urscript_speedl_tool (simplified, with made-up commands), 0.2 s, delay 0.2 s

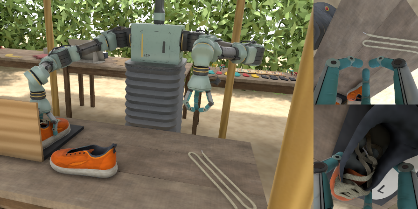R -480 484 1018, 0 100 0, -98 0 20, 91, tips 0 -63 146, 41 27 148, -36 32 146. L 175 342 963, -1 100 0, 84 1 -55, 16, tips 0 16 133, 14 -8 133, -14 -8 133. Base. Camera 535, 1 32 95, 100 -5 0

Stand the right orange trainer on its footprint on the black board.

right: speedl(in_tool([-0.001, 0.003, 0.001, -0.01, 0.01, 0.00]), a=5)
right: rq_move(0)
right: set_thumb([0.000, -0.019, -0.004])
right: set_index([0.020, 0.012, -0.006])
right: set_middle([-0.047, 0.008, -0.014])
left: speedl(in_tool([0.000, 0.000, 0.000, 0.00, 0.00, 0.00]), a=5)
left: rq_move(226)
left: set_thumb([0.000, 0.000, 0.000])
left: set_index([0.000, 0.000, 0.000])
left: set_middle([0.000, 0.000, 0.000])
set_base([0.000, 0.000, 0.00])
